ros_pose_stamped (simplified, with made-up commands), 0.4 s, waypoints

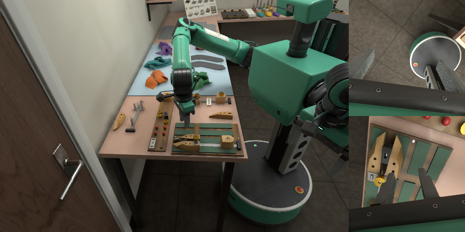R 578 -12 923, 0 0 -100, -2 -100 0, 40. L 398 399 1058, 0 0 -100, 0 -100 0, 110. Base. Camera 828 599 1492, -25 -74 -63, -93 37 -7
right_pose: {position: {x: 0.5779, y: -0.0117, z: 0.9230}, orientation: {x: -1.000, y: 0.012, z: 0.001, w: 0.000}}
right_gripper: {position: 0.0403}
left_pose: {position: {x: 0.3985, y: 0.3990, z: 1.0581}, orientation: {x: -1.000, y: 0.000, z: 0.001, w: 0.000}}
left_gripper: {position: 0.1100}
base: {forward: 0.0000, left: 0.0000, turn_left: 0.000}

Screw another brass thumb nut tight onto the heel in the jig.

right_pose: {position: {x: 0.5959, y: -0.0657, z: 0.9223}, orientation: {x: -0.949, y: -0.317, z: -0.002, w: -0.001}}
left_pose: {position: {x: 0.3985, y: 0.3995, z: 1.0580}, orientation: {x: -1.000, y: 0.000, z: 0.001, w: 0.001}}
base: {forward: 0.0005, left: -0.0001, turn_left: 0.000}
